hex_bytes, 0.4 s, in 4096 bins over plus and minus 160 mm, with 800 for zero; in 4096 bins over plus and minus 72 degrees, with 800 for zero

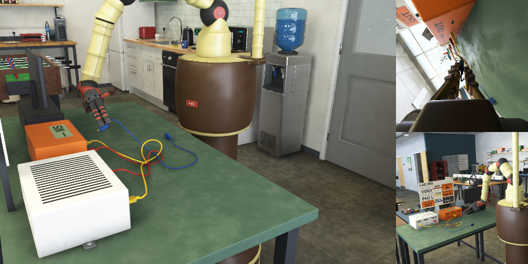R -331 378 1160, 45 27 -85, 22 89 40, 11. Base. Camera 457, 0 33 94, 100 -1 0

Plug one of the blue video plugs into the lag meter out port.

A918757F7941900606FFD800800800
